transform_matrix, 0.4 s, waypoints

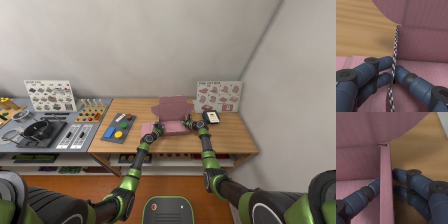R 733 -164 36, 79 4 -61, 8 -100 5, 6, tips 0 -16 144, 12 8 146, -12 7 146. L 675 80 51, 90 4 -44, 5 -100 2, 0, tips 0 9 145, 12 -6 147, -12 -7 146. Base. Head 0 48. Camera 108 1 839, 67 0 -74, 0 -100 0
right matrix: 0.605 0.082 0.792 0.733 0.087 -0.996 0.037 -0.164 0.791 0.046 -0.610 0.036; gripper: 0.006; thumb: 0.000 -0.016 0.144; index: 0.012 0.008 0.146; middle: -0.012 0.007 0.146
left matrix: 0.438 0.048 0.898 0.675 0.035 -0.999 0.036 0.080 0.898 0.015 -0.439 0.051; gripper: 0.000; thumb: 0.000 0.009 0.145; index: 0.012 -0.006 0.147; middle: -0.012 -0.007 0.146
base: 0.000 0.000 0.000
head: 0.001 0.837

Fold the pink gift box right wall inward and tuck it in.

right matrix: 0.527 0.076 0.846 0.732 0.108 -0.994 0.022 -0.161 0.843 0.080 -0.532 0.020; gripper: 0.000; thumb: 0.000 -0.012 0.143; index: 0.012 0.004 0.145; middle: -0.012 0.004 0.145
left matrix: 0.436 0.051 0.899 0.676 0.035 -0.999 0.040 0.080 0.899 0.014 -0.437 0.050; thumb: 0.000 0.001 0.142; index: 0.012 0.001 0.144; middle: -0.012 0.000 0.143
head: 0.003 0.838
